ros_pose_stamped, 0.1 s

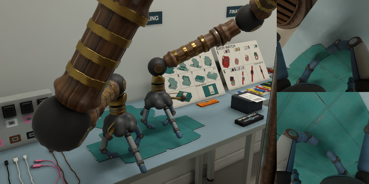R 616 -50 26, -3 0 -100, -2 100 0, 39, tips 0 -29 163, 146 0 158, 0 30 162, -146 0 158. L 502 189 28, 0 -7 -100, -1 100 -7, 40, tips 0 30 163, 146 0 158, 0 -29 163, -146 0 157. Base. Camera -293 558 590, 82 -46 -34, -50 -87 -4
right_pose: {position: {x: 0.6159, y: -0.0498, z: 0.0262}, orientation: {x: 0.008, y: -1.000, z: 0.001, w: 0.013}}
right_gripper: {position: 0.0393}
right_thumb: {thumb_x: 0.0000, thumb_y: -0.0294, thumb_z: 0.1628}
right_index: {index_x: 0.1461, index_y: 0.0000, index_z: 0.1575}
right_middle: {middle_x: 0.0000, middle_y: 0.0295, middle_z: 0.1623}
right_ring: {ring_x: -0.1461, ring_y: 0.0000, ring_z: 0.1575}
left_pose: {position: {x: 0.5020, y: 0.1892, z: 0.0285}, orientation: {x: -0.006, y: 0.999, z: -0.036, w: 0.000}}
left_gripper: {position: 0.0396}
left_thumb: {thumb_x: 0.0000, thumb_y: 0.0298, thumb_z: 0.1629}
left_index: {index_x: 0.1459, index_y: 0.0000, index_z: 0.1576}
left_middle: {middle_x: 0.0000, middle_y: -0.0294, middle_z: 0.1628}
left_ring: {ring_x: -0.1459, ring_y: 0.0000, ring_z: 0.1573}
base: {forward: 0.0000, left: 0.0000, turn_left: 0.000}

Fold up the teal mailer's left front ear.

right_pose: {position: {x: 0.6148, y: -0.0521, z: 0.0174}, orientation: {x: 0.008, y: -1.000, z: 0.001, w: 0.013}}
right_gripper: {position: 0.0396}
right_thumb: {thumb_x: 0.0000, thumb_y: -0.0295, thumb_z: 0.1628}
right_index: {index_x: 0.1458, index_y: 0.0000, index_z: 0.1569}
right_middle: {middle_x: 0.0000, middle_y: 0.0298, middle_z: 0.1625}
right_ring: {ring_x: -0.1459, ring_y: 0.0000, ring_z: 0.1569}
left_pose: {position: {x: 0.5020, y: 0.1887, z: 0.0267}, orientation: {x: -0.006, y: 0.999, z: -0.036, w: 0.000}}
left_gripper: {position: 0.0397}
left_thumb: {thumb_x: 0.0000, thumb_y: 0.0297, thumb_z: 0.1632}
left_index: {index_x: 0.1464, index_y: 0.0000, index_z: 0.1572}
left_middle: {middle_x: 0.0000, middle_y: -0.0296, middle_z: 0.1630}
left_ring: {ring_x: -0.1460, ring_y: 0.0000, ring_z: 0.1573}
